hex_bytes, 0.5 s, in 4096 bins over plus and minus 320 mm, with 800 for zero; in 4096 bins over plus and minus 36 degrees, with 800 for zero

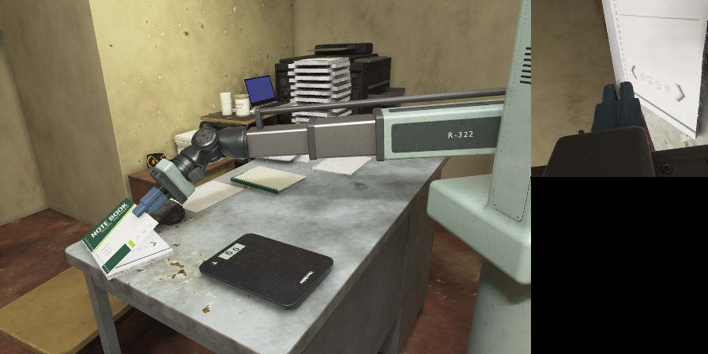R -292 350 756, -67 53 -52, 42 85 33, 4. Camera 1181, -2 35 94, 100 5 0

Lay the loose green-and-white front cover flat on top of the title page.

800800800800800800A52
